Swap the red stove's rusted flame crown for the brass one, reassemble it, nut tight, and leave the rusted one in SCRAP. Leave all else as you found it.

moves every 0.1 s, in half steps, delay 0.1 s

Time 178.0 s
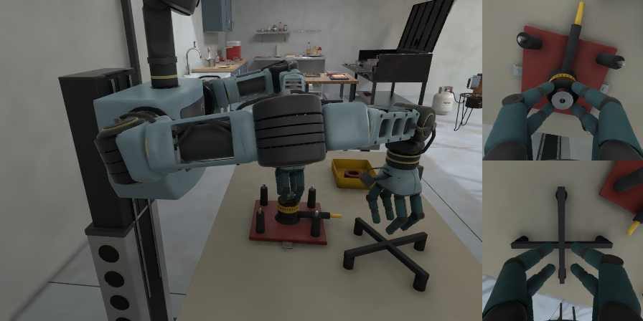C521 R579590393500600500471500596024t519480631i519520631m481520631r481481631e515525352 L530591430500600500516500401024t519521631i519480631m481479631r481520631e535526506

L498500502500366500500
L498500502502366500500e497484494
L498498500502368500500
L498498500502368500500
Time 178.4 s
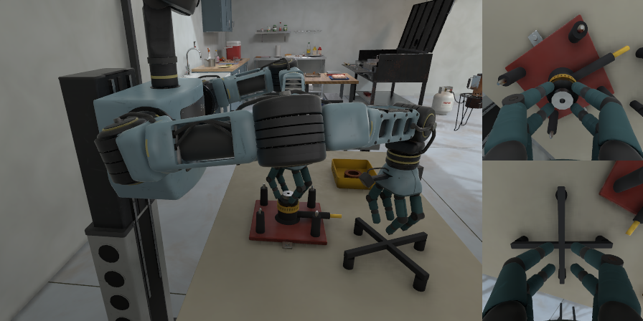C521 R579590393500600500471500596024t519480631i519520631m481520631r481481631e515525352 L530592430500600500582500443024t519521631i519480631m481479631r481520631e534525506

L498498500500366500500
L498500500500366500500
L498500500500374500500e495482497
L498500500500412500500
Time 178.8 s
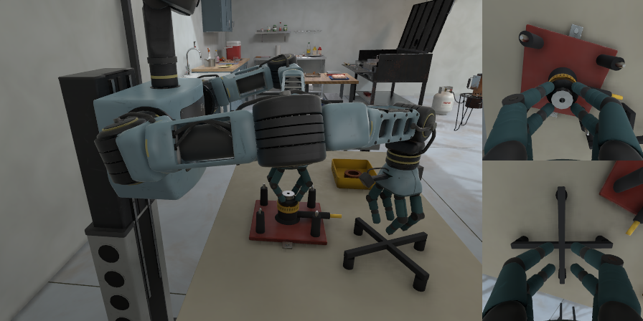C521 R579590393500600500471500596024t519480631i519520631m481520631r481481631e515525352 L530591430500600500598500519024t519521631i519480631m481479631r481520631e534522506

L498498500500454500500
hold
hold
hold
